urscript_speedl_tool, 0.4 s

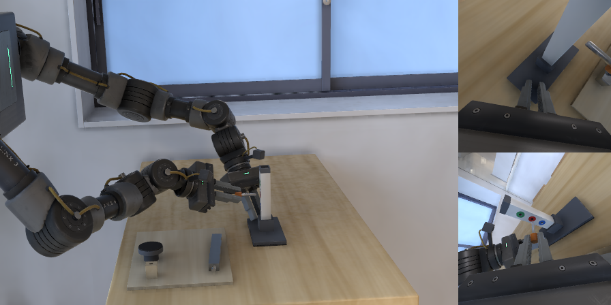R -1 511 1593, 84 36 41, 4 71 -70, 14. L 52 590 1664, 32 82 -48, -83 0 -55, 14. Base. Camera 1367, -1 25 97, 100 3 0

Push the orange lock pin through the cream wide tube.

speedl(in_tool([0.008, 0.001, 0.017, -0.01, 0.00, -0.02]), a=5) # right
rq_move(255) # right
speedl(in_tool([0.000, 0.000, 0.000, 0.00, 0.00, 0.00]), a=5) # left
rq_move(223) # left
set_base([0.000, 0.000, 0.000])
